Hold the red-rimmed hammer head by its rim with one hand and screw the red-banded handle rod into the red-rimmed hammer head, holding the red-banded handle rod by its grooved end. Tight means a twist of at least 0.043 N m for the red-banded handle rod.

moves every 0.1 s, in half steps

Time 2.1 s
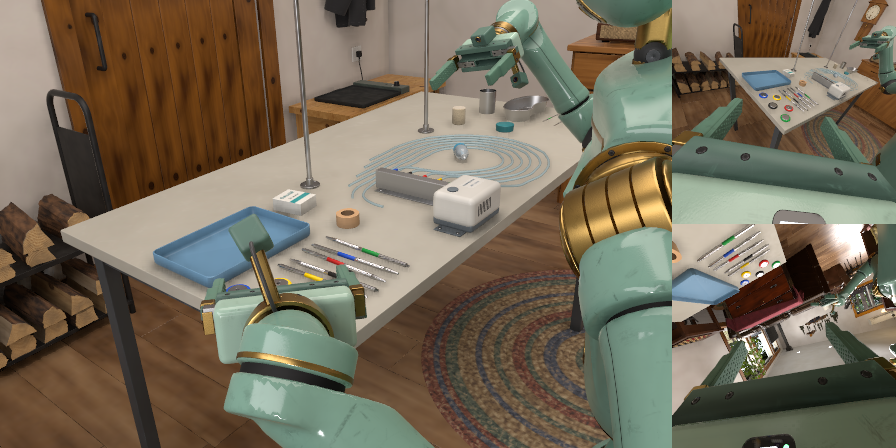C525 R550559521438534430569481430110e626594539 L481575383486522597599500515110e546595299

hold
L500498500
L500496503504500499500
R502498499 L496494508510498497500
R502498499 L491490515515498496500
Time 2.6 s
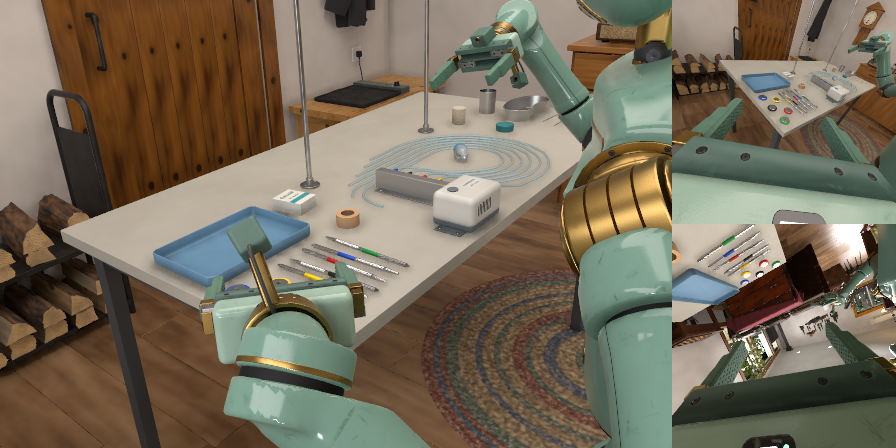C525 R550559521438534429569481430110e626595539 L481574384485518597599498515110e546596300

L489486521521498494500
L486482524528496491500e495524516
L482476529534494489500e493528520
L477474533539494485500e489534529
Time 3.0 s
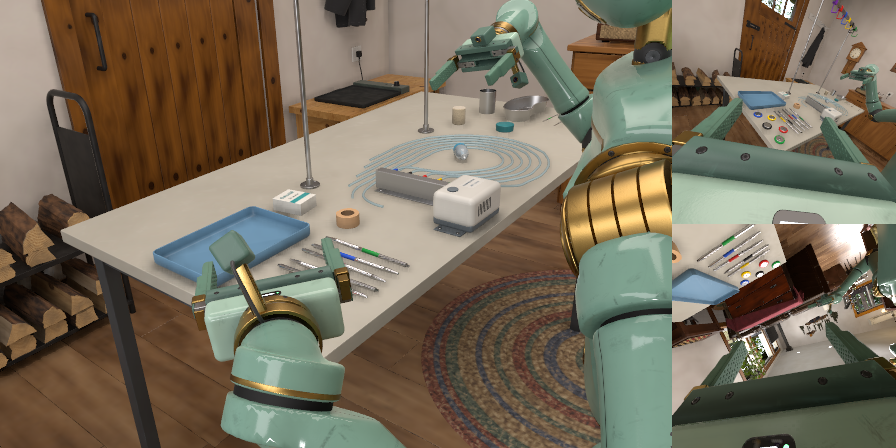C525 R550559521438534430569481430110e626595539 L477570389483499599598489517110e544601303

L472472536544494481500e485538537
L468468540549494478500e480542543
L464470545549496472500e477542548
L461472551550496467500e472542555
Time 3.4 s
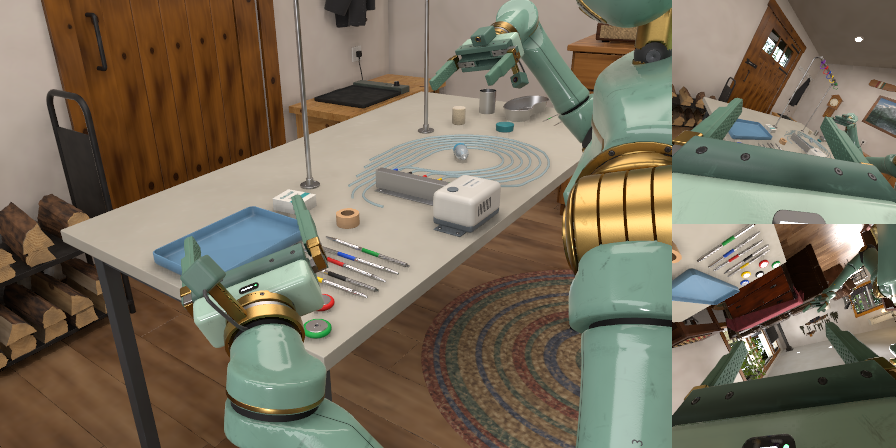C525 R550559521438534430569481430110e626594539 L470564399477469592594467512110e539610312

L460476559551498461500e469542562
L458484570549500455500e464538568
L459492585544502449500e459532575
L468500600537508444500e455528580
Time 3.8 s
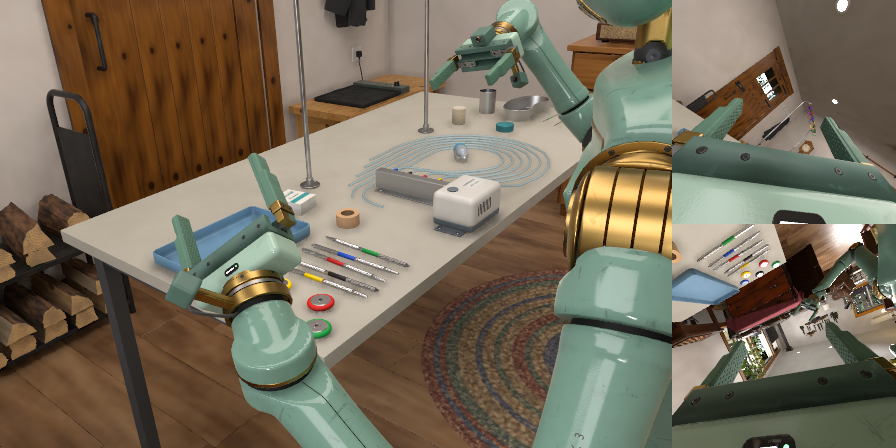C525 R550559521438534430569481430110e626594539 L461561414463448577577436494110e530618327

L480508619529512442500e452520582
L495518638519516443500e449510585
L512530653506516442500e447500586
L526548662490514447500e446490587
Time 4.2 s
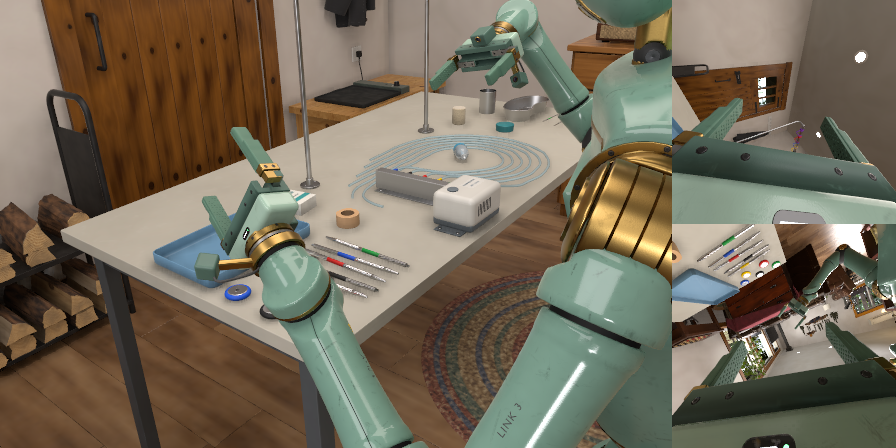C525 R550559521438535430569481430110e626594539 L459564444450456574542412476110e519621347

L530566661471510456500e445480586
L535580650453506465500e446470584
L545586637442508474500e447460581
L557588620434514483500e450452579
